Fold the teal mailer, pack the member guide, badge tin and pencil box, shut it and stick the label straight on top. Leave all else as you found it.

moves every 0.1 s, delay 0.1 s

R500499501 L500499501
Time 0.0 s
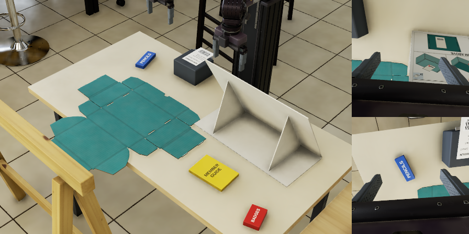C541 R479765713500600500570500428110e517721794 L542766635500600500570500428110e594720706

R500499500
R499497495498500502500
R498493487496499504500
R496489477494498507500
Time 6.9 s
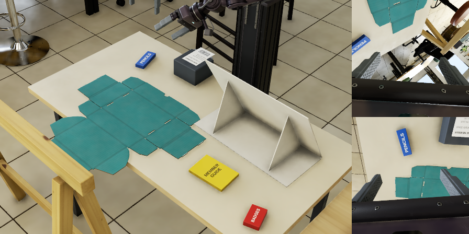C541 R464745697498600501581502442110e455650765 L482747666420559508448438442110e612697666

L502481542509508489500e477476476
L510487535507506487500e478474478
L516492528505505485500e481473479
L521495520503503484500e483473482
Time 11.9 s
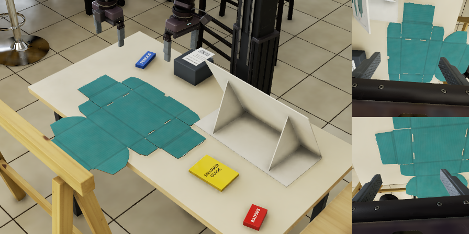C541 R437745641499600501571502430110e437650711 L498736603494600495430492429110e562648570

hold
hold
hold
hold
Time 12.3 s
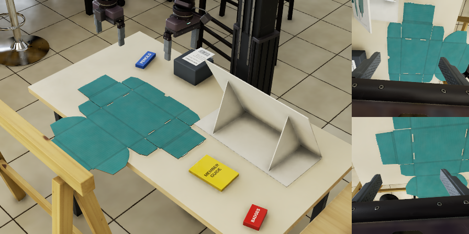C541 R437745642498600501571502430110e437650711 L499735604494600494430492429110e562648570

R503498490e505496487 L498502509500500500460e489497501
R507495479e510491474 L496503522500500500460e479492504
R512491464e519493460 L494506536500500500460e463487509
R515490454500501500500e528492451 L492509547e451485514
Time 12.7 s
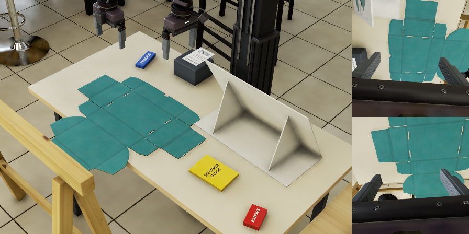C541 R439743632499600501571502430110e441648701 L496737612494600495430492429110e554644572

R513491460e528493457 L490510552e447494519
R508493474 L490509550500500500460e453506521
R504497489 L493507540500500500472e465508518
R502499499 L495504528
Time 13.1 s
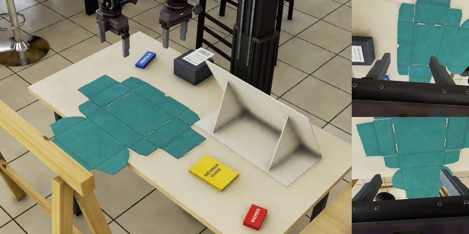C541 R443741619499600502571502430110e449646689 L493741630495600494430492429066e537644578

R501499502 L498502515
hold
hold
hold
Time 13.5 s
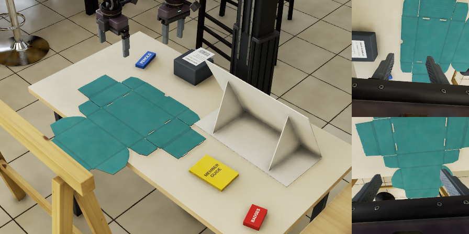C541 R443741619499600501571502429110e450646688 L492742635495600494430492429060e531645582

hold
hold
R500499503
R500499504
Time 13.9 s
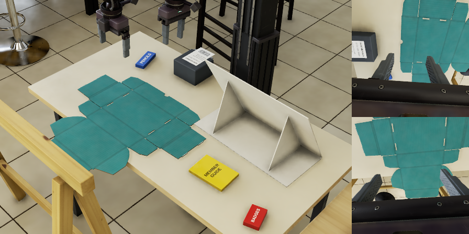C541 R443741619499600501571502429110e450646688 L492742635494600494430492429060e531645582

hold
hold
hold
R501501502 L500501501
R501505502e502507498 L500504501e500505499
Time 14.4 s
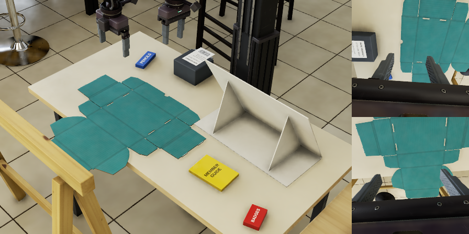C541 R443741619499600501571502429110e450646688 L492742635494600494430492429060e531645582

R500510502e502512498 L501510502e500510499
R500514502e502517498 L501515502e500516500
R501518501e502522498 L500519501e500521500
R501523501e502526497 L500523501e501525500
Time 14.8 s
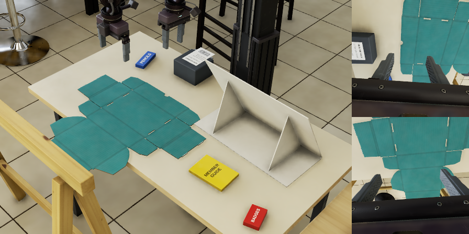C541 R443748619499600501571502430110e450653688 L492749635495600494430492429060e531652582

R501527501e503527497 L501527501e500527500
R501528502e503527497 L501527501e500526500
R501525502e502526498 L501524501e500524500
R501521502e502524498 L501522502e500523500
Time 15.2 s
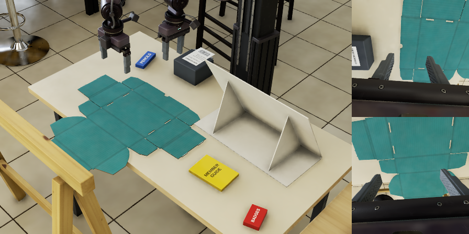C541 R443760619499600501571502430110e450664688 L492761635494600494430492429060e531663582

R501520502e502523498 L501521502e500522500
R500521501e502524498 L501522501e500523500
R500522501e502524498 L500522501e500523500
R501521501e502523498 L500521501e500523500
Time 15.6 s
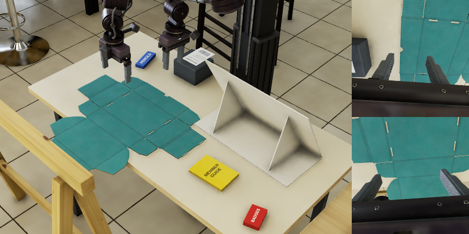C541 R443770619499600501571502429110e450674688 L492771635495600494430492429060e531673582

R501521502e502524498 L500521501e500523500
R501517502e502521498 L501518501e500519500
R500516502e502519498 L501517501e500518500
R500516502e502518498 L501516501e500517500
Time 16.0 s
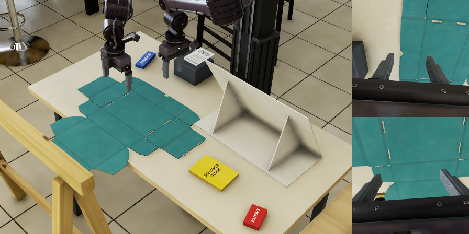C541 R443778619499600501571502430110e450683688 L492780635495600494430492429060e531682582

R501517502e502518498 L501516501e500517500
R501519501e502521498 L500519501e500520500
R501520501e502523498 L500520501e500522500
R501519501e502523498 L500519501e501521500
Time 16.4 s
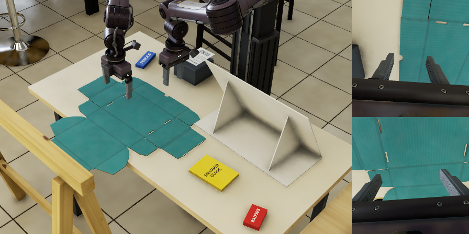C541 R443787619499600501571502429110e450691688 L492789635494600494430492429060e531691582

R501515501e501520499 L501515501e501519499
R501510502e501514499 L501510501e500515499
R501504502 L501505501e500506500
hold
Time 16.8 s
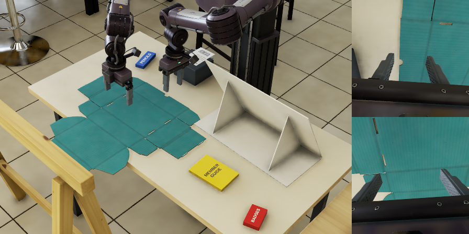C541 R443792619499600501571502429110e450697688 L492793635495600494430492429060e531696582

hold
hold
R500502501 L500501501
R501509501 L500506501
R502519501 L501512502
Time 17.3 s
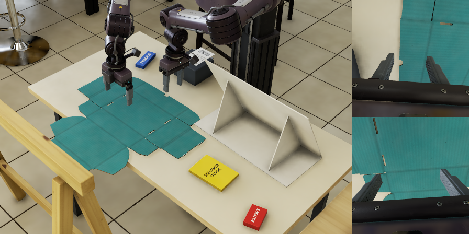C541 R443792619499600501571502429110e450697688 L492794635494600494430492429060e531696582

R503531501 L502522502
R503538501500499500500 L502528502
R502535501 L502524502
R502525501 L501516501
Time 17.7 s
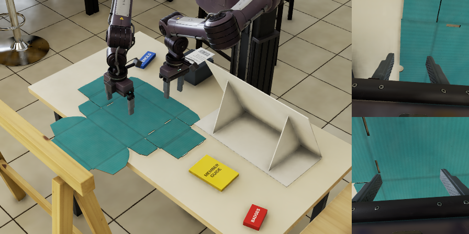C541 R444807619499600502571502430110e453707685 L492804636495600494430492429060e529703583

R502516502499500500500 L501507501
R503510503 L502502502
R503511505
R504513506
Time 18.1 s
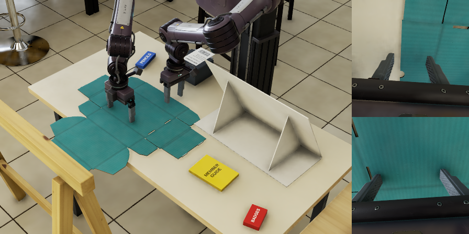C541 R444812619499600499572500430110e454710685 L493807636494600494430492429060e529705583

R505515507 L499500499
R505516507
hold
R506516507
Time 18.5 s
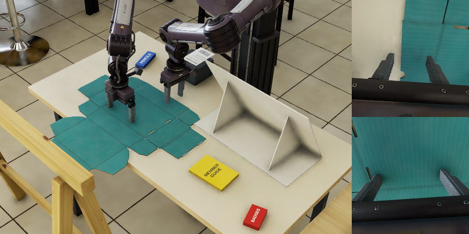C541 R444812619499600499572500430110e453710686 L493807636494600494430492429060e529705583

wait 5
L500499499
hold
hold
hold
L499502500
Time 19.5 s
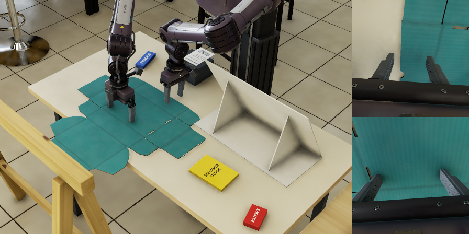C541 R444812619499600499572500430110e453710686 L493807636494600494430492429060e530705583

L498505500
L497509500
L496512499500499500500
L496510499
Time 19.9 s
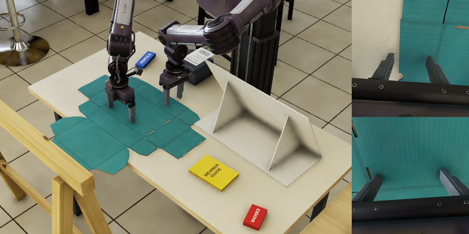C541 R444812619499600499572500430110e453710686 L491811635495600494430492429060e529707584

L497507499
L496503497
L494503494499500502500
L492502492
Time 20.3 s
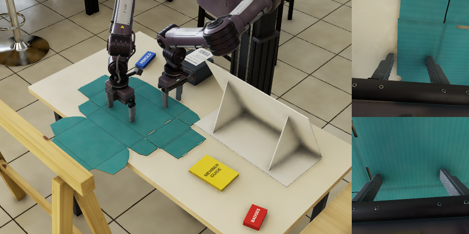C541 R444812619499600499571500430110e453710686 L491812635495600495430493429061e529708584

L490502490
L492499492502499498500e499494500
L493495493506499494500e502495498
L492491493510499491500e502495498
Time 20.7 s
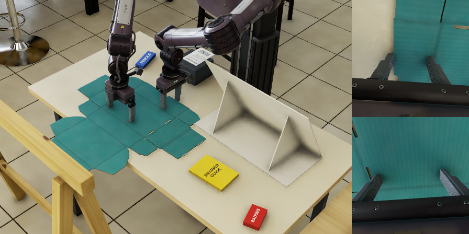C541 R444812619499600499571500430109e453710686 L490811634501600501430502429062e530706583

L491488492511499490500e502495498
L491488491508499493500e501496499
L492489493503499497507e499494500
L498492500495499505500
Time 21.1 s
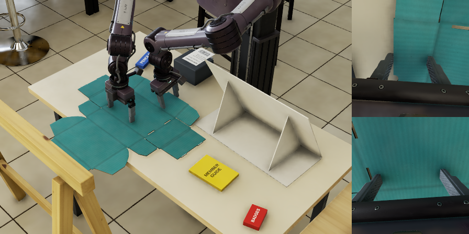C541 R444812619499600499571500429110e454710685 L489807633515598515432521430062e530705583

L505494508488499513500
L509501510482500517510
L509510509480500518500
L503512505487500514490
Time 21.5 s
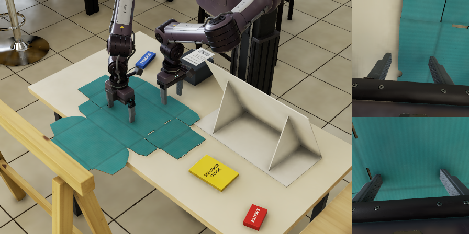C541 R444812619499600499571500429110e453710686 L492808636492599491431488429070e527705585

L499511500494500507500
L496506495497500503500
L494501493497500502500
L492498491493500506500
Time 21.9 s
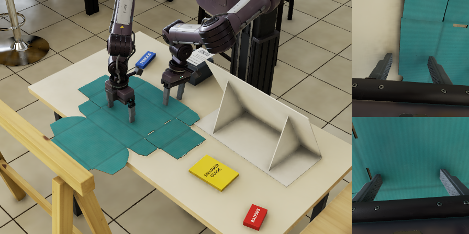C541 R444812619499600499571500429110e453710686 L491810635485598484432478430061e526707586

L492493492489500510500
L495487495484500514500e474494521
L495481495482500517482e463487537
L492479492484500516500e464482540
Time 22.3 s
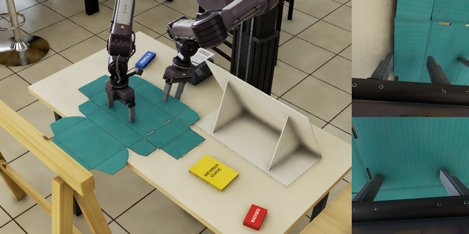C541 R444812619499600499570500429109e454710686 L490805634467588466438453437048e516704596

L486479487488500512500e474477532
L482480482e490467514
L479483478500499500500e508464491
L476489474e518473479
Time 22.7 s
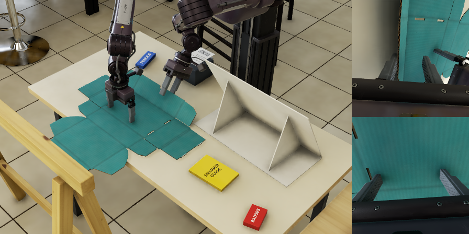C541 R444812619499600499570500429109e454710685 L484798629459581458444441442045e510696603

L475496472501500499500
L478503475
L482507480e510507487
L488508486e507511490
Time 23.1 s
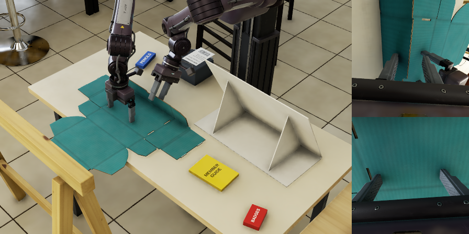C541 R444812619499600499570500429109e453710686 L474798618460582460442443441044e518689594

L494505492e505509493
L504498501501499498500e506504494
L515493508504499496500e506497494
L529498512508500492500
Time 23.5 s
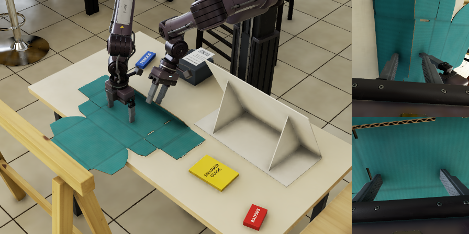C541 R444812619499600499570500429109e453710686 L476797619463585462441447439044e520690591

L538505513510500489460
L535508510510500490460
L526507508508500492460
L514504505505500495500
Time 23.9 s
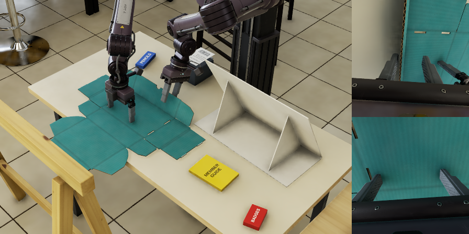C541 R444812619499600499570500429109e453710686 L490800623475593474435464433042e527691585

L504501502502500498460
L500500501500500500473
hold
L500500501
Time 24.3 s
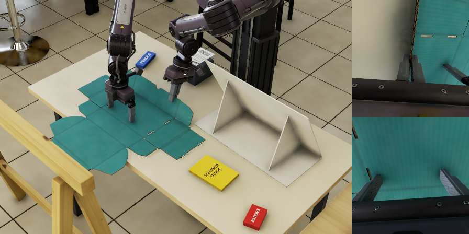C541 R444812619499600499570500429109e453710686 L491800623476594475435465433003e528691584

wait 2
R504511506
R503505505
R501495504502500500500
R497485505e499488499 L500501502501500499500
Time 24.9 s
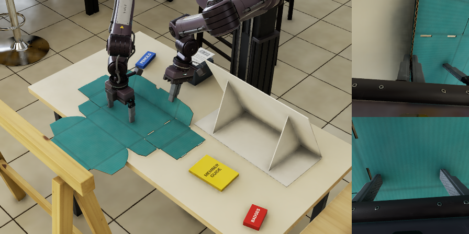C541 R444812619499600500571500429109e453710686 L491800623476594475434465433003e528691584

R492480508501502501500 L495501504500503500500
R488485515500505501500 L489501507500506500500
R484494523500507500500 L484501509501508500500
R482498528500508499500 L481501511501509500500e493497506
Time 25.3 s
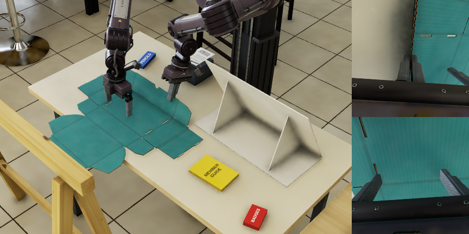C541 R440806624499600501566502425110e448705691 L488800625475594477430466437003e527691585

R482500529500509499500 L480501514501510500500e492498507
R482500529500509500500 L480501515500509500500e491500508
R483500529500508500500 L481501515500509500500
R483500529500508500500 L481501515501509500500
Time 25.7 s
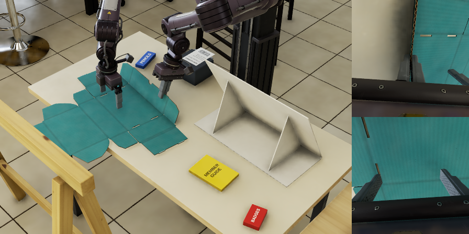C541 R432806636500600501556501417110e440704703 L479800630472594480422466447003e522690590

R484500529500509500500 L480501515501509500500
R484500529500509500500e491498522 L479501515501509500500
R483500528501508500500e494496520 L480501515501509501500
R483500528501508500500 L480501515500509501500
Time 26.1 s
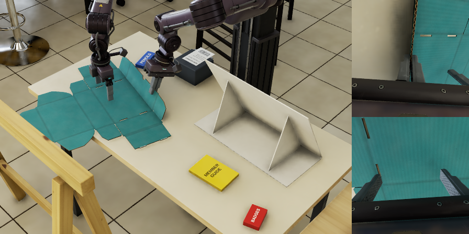C541 R424806649500600501544501410110e436703715 L470800636470594484416466458003e518691594

R485499527500509500500 L480501515501509500500
R486497526500508500500 L481501513501508500500
R489492520500506500500 L485501511501506500500
R493486513500504500500 L490501508501505500540
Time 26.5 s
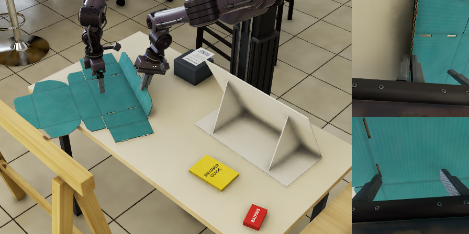C541 R417805660500600501533501406110e433702725 L462800642468594488412466468003e514691598

R497480506 L495501504501503500540
R501476501 L499501501501501500540
R501473500 L502499500500500500540e500497501
R501475500e500485500 L503496501500500500540
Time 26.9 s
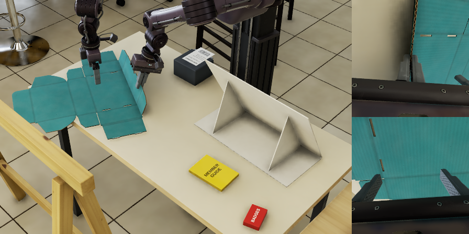C541 R416796662500600501531501405110e433698728 L460800644468594489410466471008e513691599

R501481501e500488500 L506485502501500501529
R502487501 L509476502
R502493500 L509477502500500500500
L507483501
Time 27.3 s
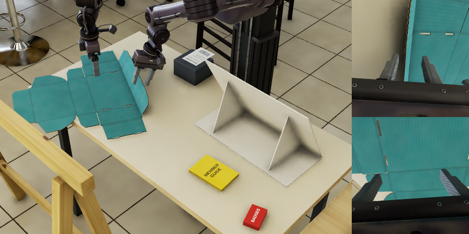C541 R416788663500600501531501405110e433694729 L462793644467594490411466471043e515686597

L504491501
L502497500
hold
hold
